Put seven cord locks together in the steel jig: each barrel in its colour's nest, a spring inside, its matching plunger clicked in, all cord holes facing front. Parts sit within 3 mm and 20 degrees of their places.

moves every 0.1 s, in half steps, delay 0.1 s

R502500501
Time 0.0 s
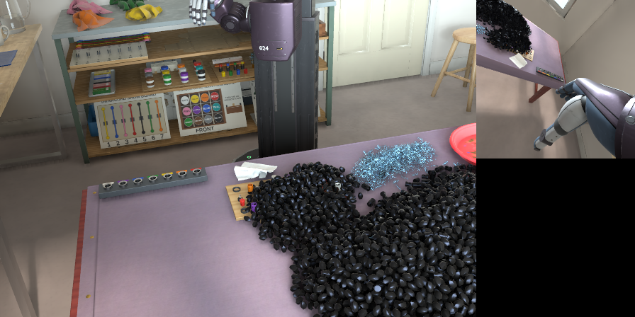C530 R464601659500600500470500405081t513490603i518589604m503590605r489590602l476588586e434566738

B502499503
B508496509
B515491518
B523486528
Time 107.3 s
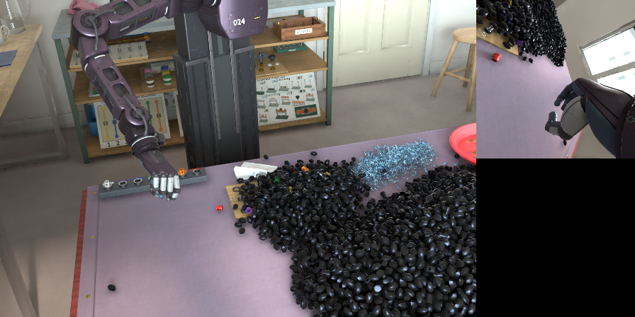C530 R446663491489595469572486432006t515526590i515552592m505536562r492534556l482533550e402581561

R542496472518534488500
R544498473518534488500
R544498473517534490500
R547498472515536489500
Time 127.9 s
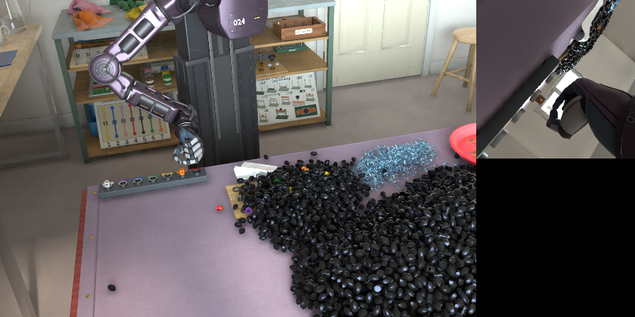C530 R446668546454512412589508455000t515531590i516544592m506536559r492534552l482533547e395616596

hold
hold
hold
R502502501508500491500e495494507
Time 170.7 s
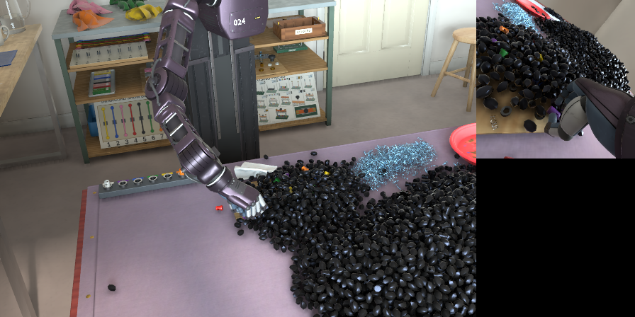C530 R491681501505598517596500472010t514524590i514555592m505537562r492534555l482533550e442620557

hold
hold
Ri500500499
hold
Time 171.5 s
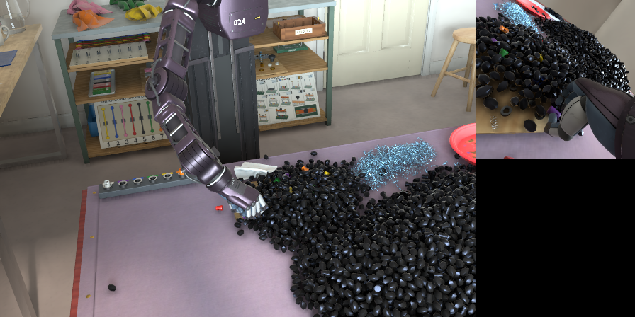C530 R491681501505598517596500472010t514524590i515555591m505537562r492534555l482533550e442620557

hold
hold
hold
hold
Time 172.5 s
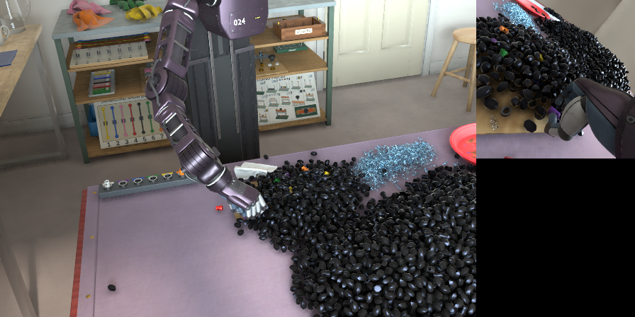C530 R491681501505598517596500472010t514524590i514555592m505537562r492534555l482533550e442620557

hold
hold
hold
hold
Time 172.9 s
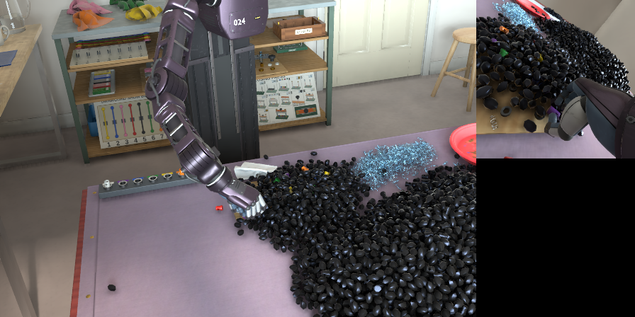C530 R491681501505598517596500472010t514524590i514555592m505537562r492534555l482533550e442620557

hold
hold
hold
hold
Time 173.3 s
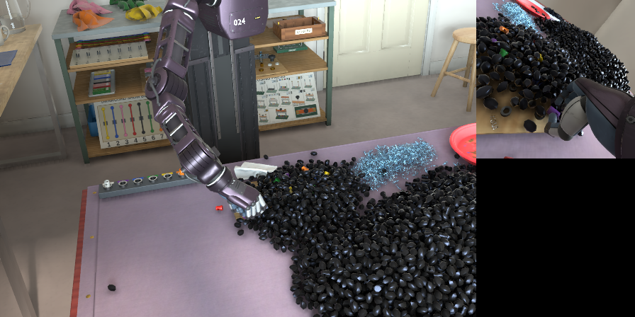C530 R491681501505598517596500472010t514524590i514555592m505537562r492534555l482533550e442620557

Ri500500499
hold
hold
hold
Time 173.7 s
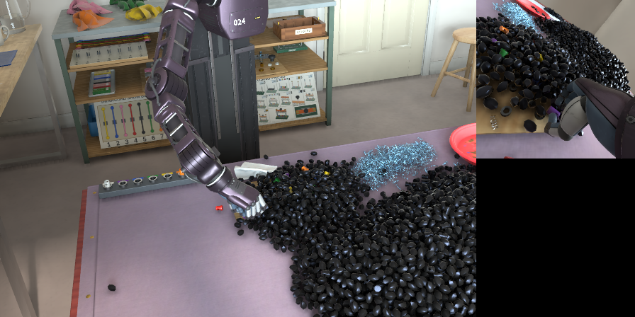C530 R491681501505598517596500472010t514524590i515555591m505537562r492534555l482533550e442620557

hold
hold
Ri499500501
hold
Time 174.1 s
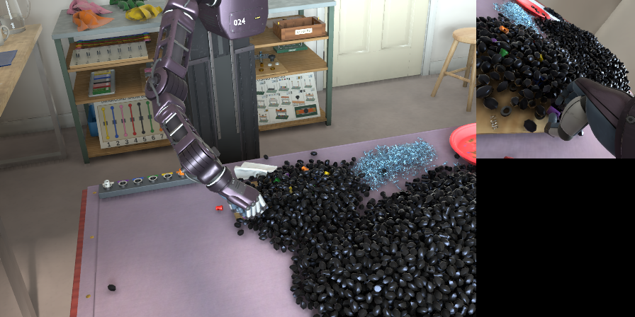C530 R491681501505598517596500472010t514524590i515555591m505537562r492534555l482533550e442620557

hold
hold
hold
hold
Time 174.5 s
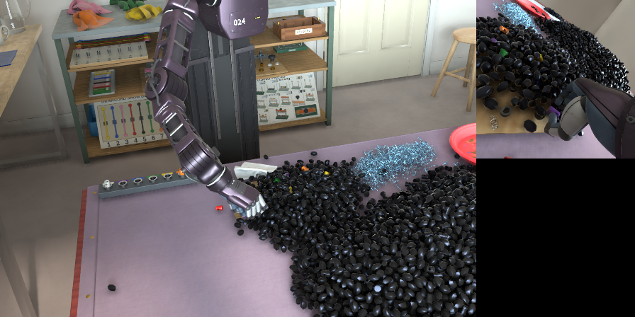C530 R491681501505598517596500472010t514524590i514555592m505537562r492534555l482533550e442620557

hold
hold
hold
hold
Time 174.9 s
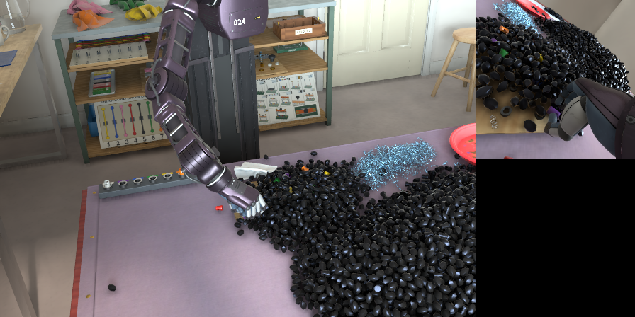C530 R491681501505598517596500472010t514524590i514555592m505537562r492534555l482533550e442620557

hold
hold
Ri500501501
hold
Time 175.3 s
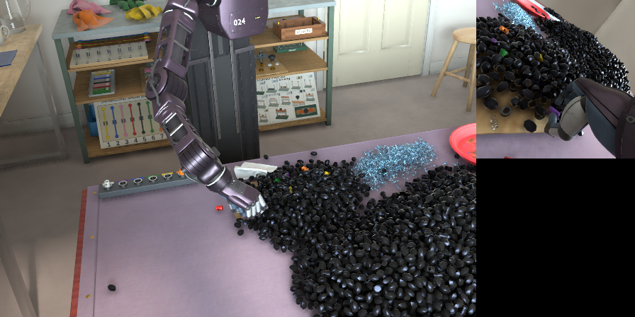C530 R491681501505598517596500472010t514524590i514555592m505537562r492534555l482533550e442620557

hold
hold
hold
Ri499500500
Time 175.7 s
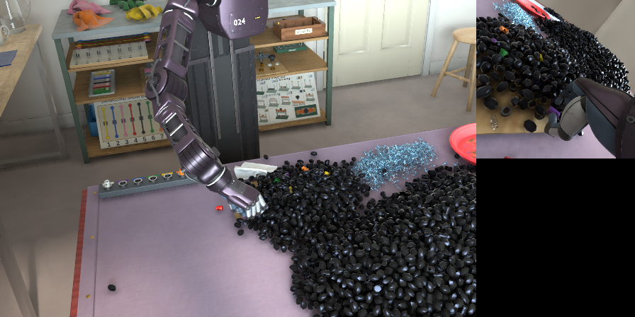C530 R491681501505598517596500472010t514524590i515556592m505537562r492534555l482533550e442620557

R499500502500502500500
R497500501500508500500
R496502500500510500500i500499500
R497504501
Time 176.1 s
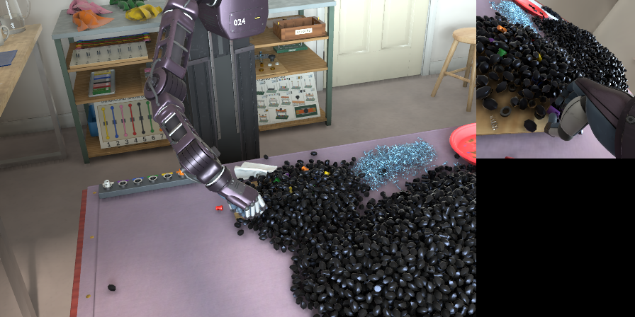C530 R490681501506598517595500468010t514523590i514555592m505537562r492534555l482533550e441620558

R499506502499504502500i500499500
R502510501
R501510503
hold
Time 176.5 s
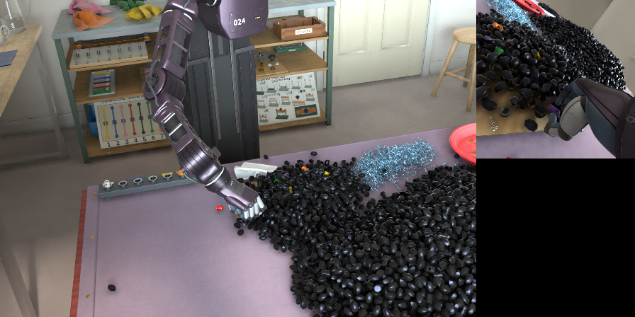C530 R490682501506599516594500466010t514523590i515554591m505537562r492534555l482533550e441621558

Ri499501501
hold
Ri499502502
hold
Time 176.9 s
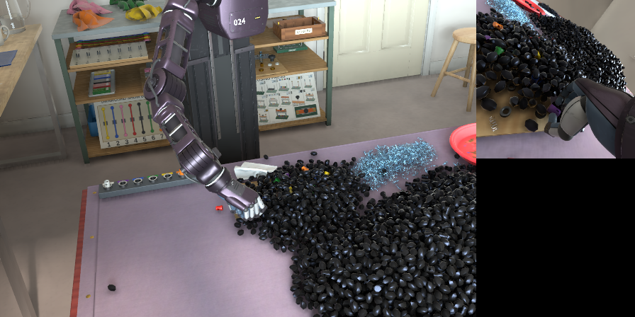C530 R490682501506599516594500466010t514524590i515554590m505537562r492534555l482533550e441621558

hold
hold
Ri499502503
hold
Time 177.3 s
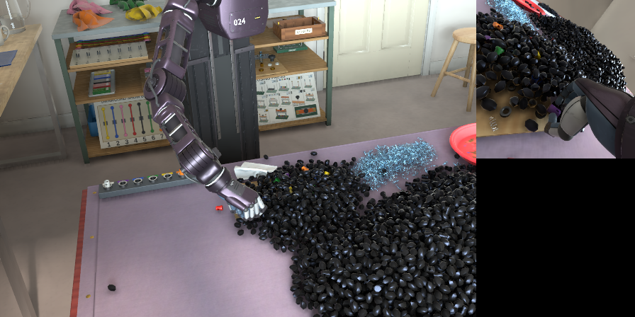C530 R490682501506599516594500466010t514524590i515555591m505537562r492534555l482533550e441621558

hold
hold
hold
hold
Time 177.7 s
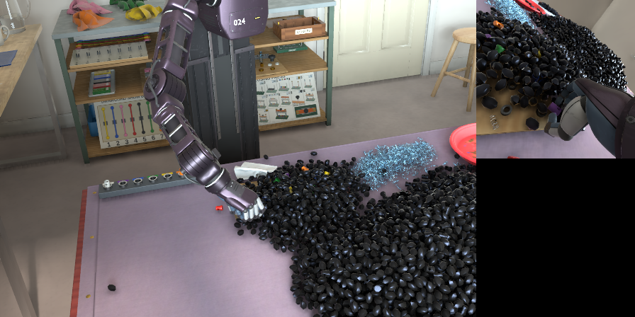C530 R490682501505599516594500466010t514524590i514556593m505537562r492534555l482533550e441621558

hold
hold
Ri499500500
hold
Ri500500499
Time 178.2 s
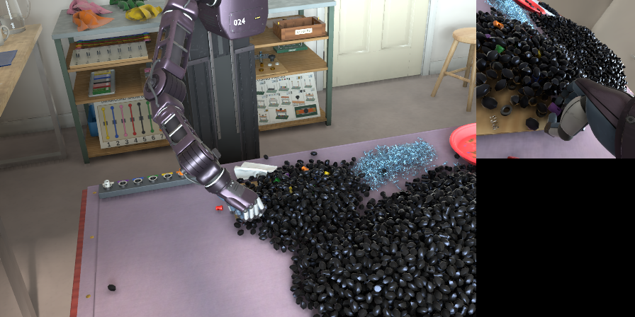C530 R490682501505599516594500466010t514524590i514556593m505537562r492534555l482533550e441621558

hold
hold
hold
hold
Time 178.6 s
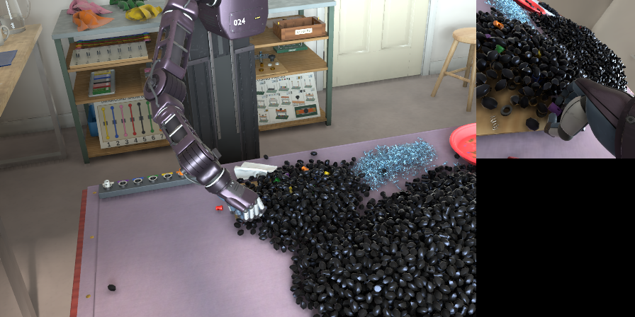C530 R490683501505599516594500466010t514523590i514555591m505537562r492534555l482533550e441621558

hold
hold
hold
Ri500500501
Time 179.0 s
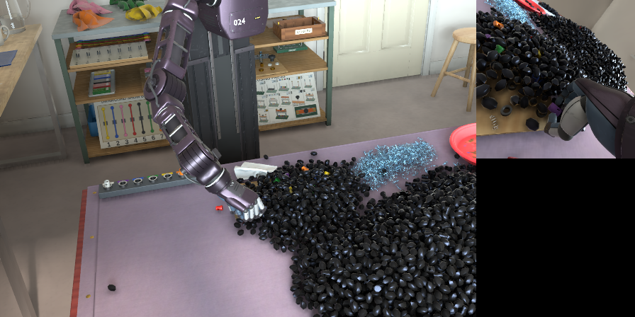C530 R490683501505599516594500466010t514523590i514555591m505537562r492534555l482533550e441621558

Rt500503500i500497500
Rt500505500i500495500
hold
Ri500495500
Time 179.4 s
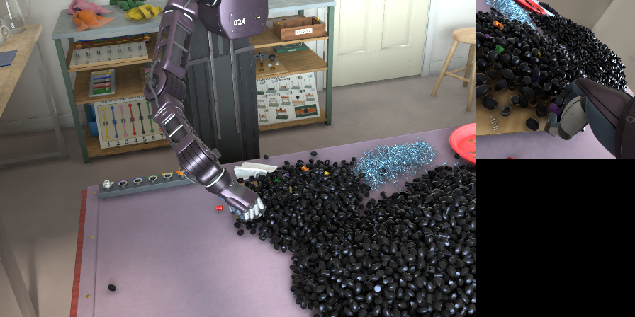C530 R490682501505599516594500466006t514527590i515552591m505537562r492534555l482533550e441621558

Rt500497500i500499500
Rt501500499i501497499m500500499r500500499l501500499
Rt501502499m500500497r500500498l501500498
Rr500500497
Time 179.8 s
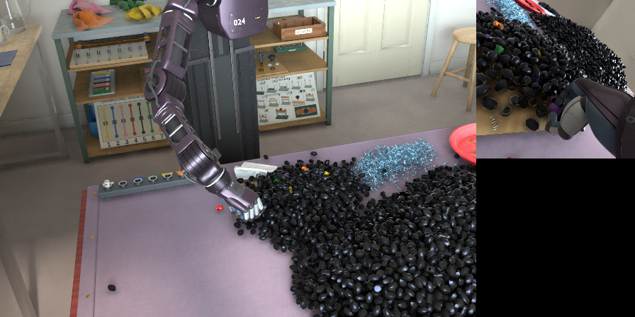C530 R490683501505599516594500466005t515526590i515550591m505537561r492534555l482533549e441621558

Ri500497499m500500497l500500498
Rm500500497r500500498l500500498
Rt500503499r500501498
Rl500501499
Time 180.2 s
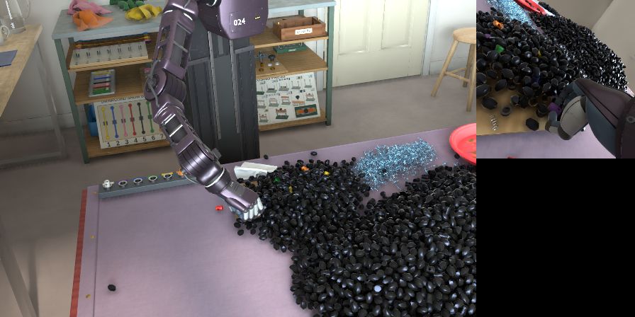C530 R490683501505599516594500466004t515526591i515549591m505537557r492533552l482533547e441621558

Rl500501499
hold
hold
hold
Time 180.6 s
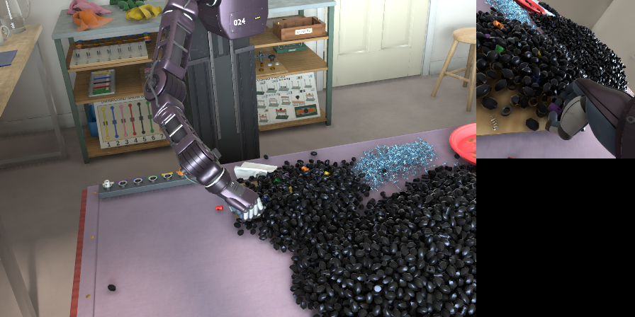C530 R490683501505599516594500466004t515527590i515549591m505537557r492534551l482534546e441621558

hold
hold
hold
hold
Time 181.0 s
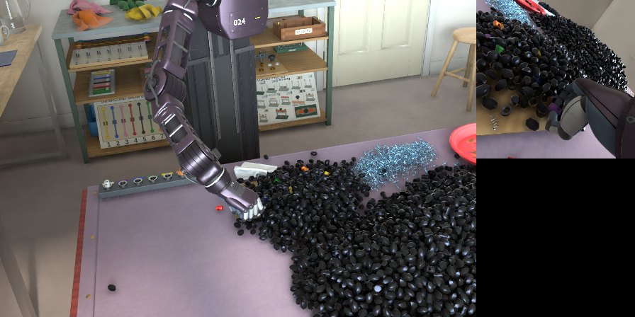C530 R490683501505599516594500466004t515527590i515549591m505537557r492534551l482534546e441621558

hold
hold
hold
hold
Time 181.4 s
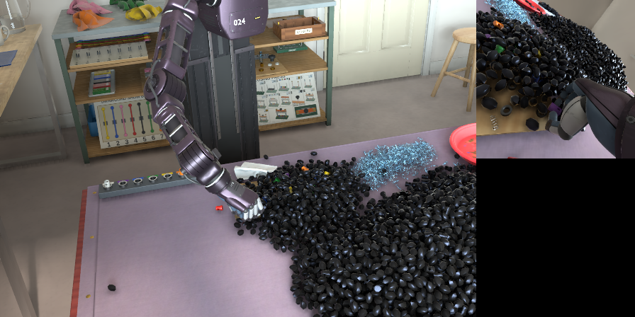C530 R490683501505599516594500466004t515527590i515549591m505537557r492534551l482534546e441621558

hold
hold
hold
hold
hold
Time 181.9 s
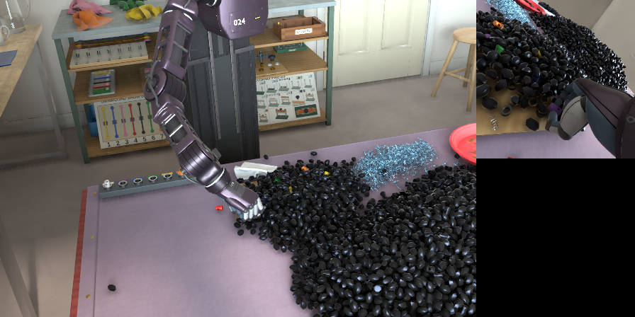C530 R490683501505599516594500466004t515527590i515549591m505537557r492534551l482534546e441621558

hold
hold
hold
hold
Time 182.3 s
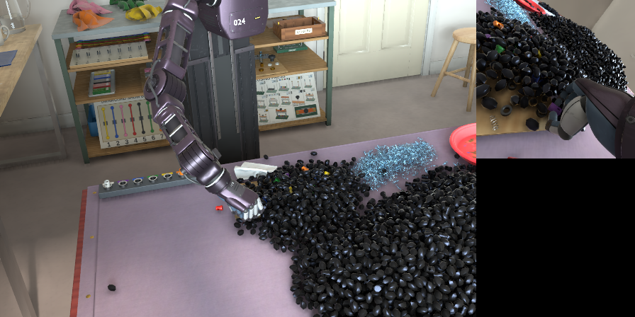C530 R490683501505599516594500466004t515527590i515549591m505537557r492534551l482534546e441621558

hold
R502496501
R502492501
R501486503
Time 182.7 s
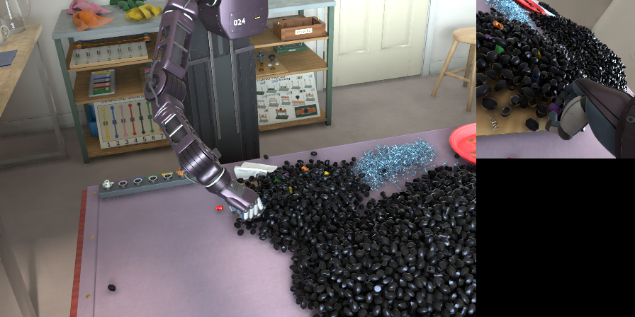C530 R490682501505599516594501466004t515527590i515549591m505537557r492534551l482534546e441621558

R501482503e486490496
R499478502e485490494
R499472502
R498462504501502498500
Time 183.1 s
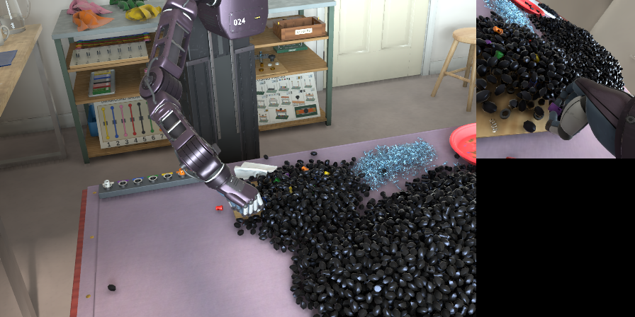C530 R490678501505599516594501466004t515527590i515549591m505537557r492534551l482534546e438619557

R492454503501508498500
R468460508500520500500
R444468515500530500500
R428480521503536499500
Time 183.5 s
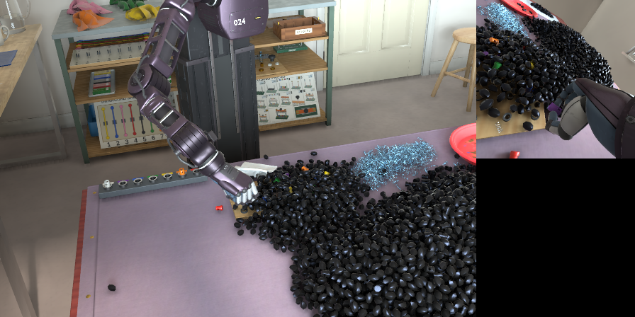C530 R484670502507599516589500455004t515527590i515549591m505537557r492534551l482534546e426617561

R423490524503538499500
R423496524501538498500
R423498524501538498500
R421500523501538498500
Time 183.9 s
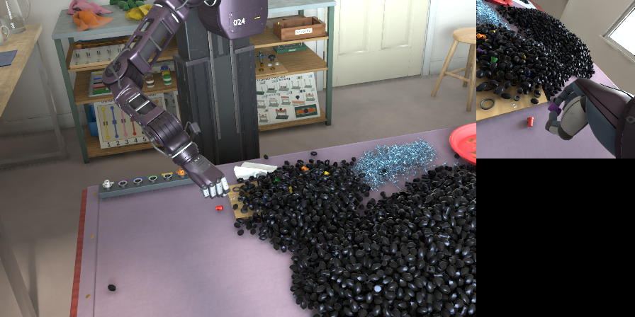C530 R468669507513598514574500433004t515527590i515549591m505537557r492534551l482534546e409613570

R422500521501538498500
R423500522502536501500
R423504522502536501500
R426512521501538498500
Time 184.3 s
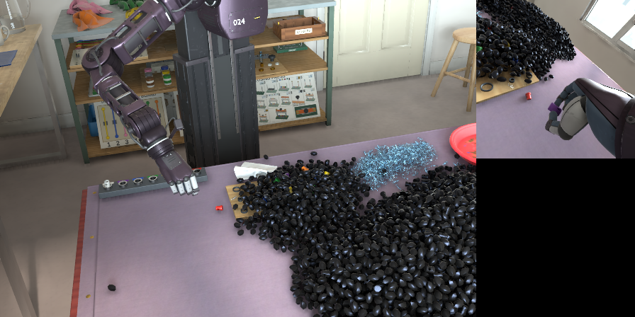C530 R452669511516598511554500416004t515527590i515549591m505537557r492534551l482534546e397605577

R430522520501538498500
R449538517502532501500
R471550512502526501500
R489550506500516500500
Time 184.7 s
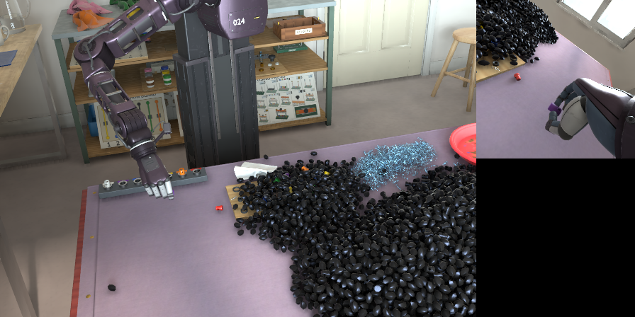C530 R442676514519598507533500406004t515527590i515549591m505537557r492534551l482534546e393606585

R497540501
R502522501
hold
R502500501
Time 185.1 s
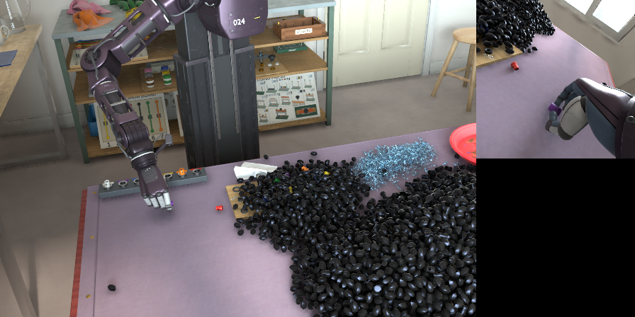C530 R441682514520598506530500405004t515527590i515549591m505537557r492534551l482534546e395610586

hold
hold
hold
hold
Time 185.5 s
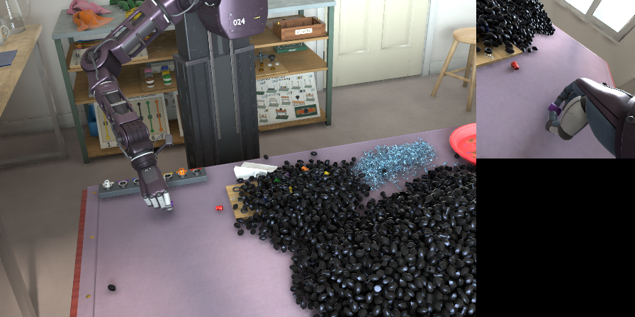C530 R441682514520598506530500405004t515527590i515549591m505537557r492534551l482534546e395610586

R503500499
hold
hold
hold
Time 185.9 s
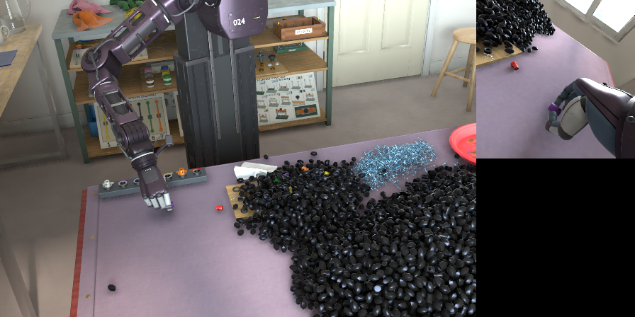C530 R441682514520598506530500405004t515527590i515549591m505537557r492534551l482534546e395610586

hold
R501502503
R501506503
R501510503501500498500
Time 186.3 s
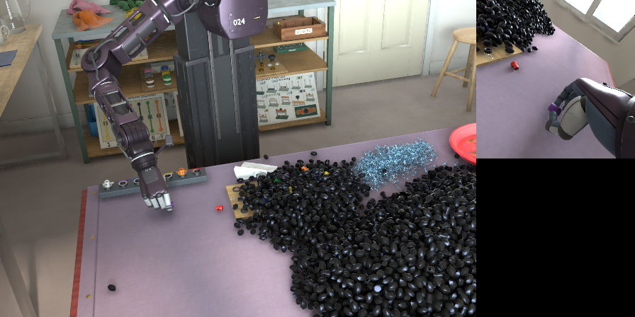C530 R441682514520598506530500405004t515527590i515549591m505537557r492534551l482534546e396611586

R500510500
R500510500
R502508501
R502504501
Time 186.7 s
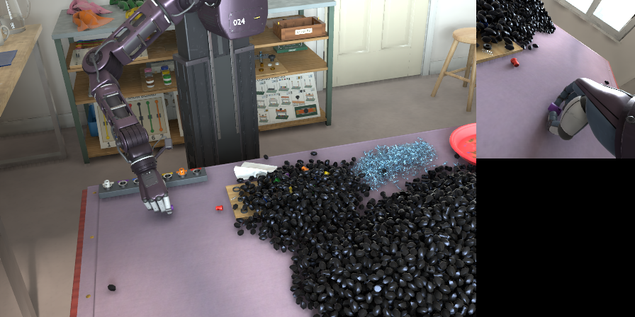C530 R441685514520598507530500405004t515527590i515549591m505537557r492534551l482534546e396612585

R502502501501500498500t500502499
Rt500501500i500499500
Rt500499500i500501500
Rt500497500i500503500
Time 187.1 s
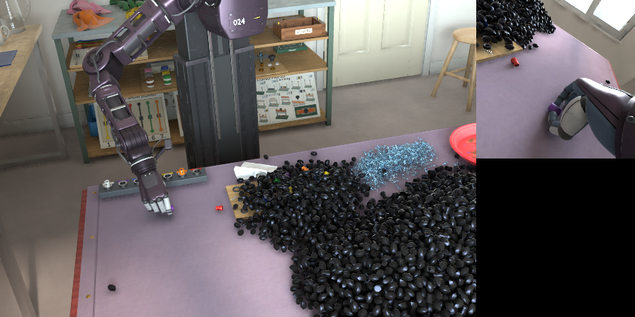C530 R441685514521597507531500405005t514526590i515550592m505537557r492534551l482534546e396612585

Rt500496501i500504500
Rt500497500
Rt500499500i499503500m500500502r500500502l500500501
hold
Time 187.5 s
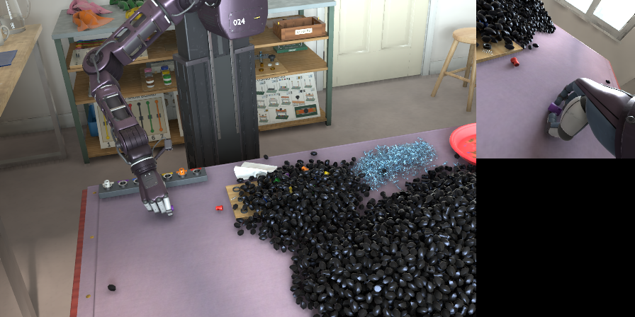C530 R441685514521597507530500405010t514523590i515554592m505537557r492534551l482534546e396612585

Rt500501500m500500503
Rr500500501l500500501
hold
hold
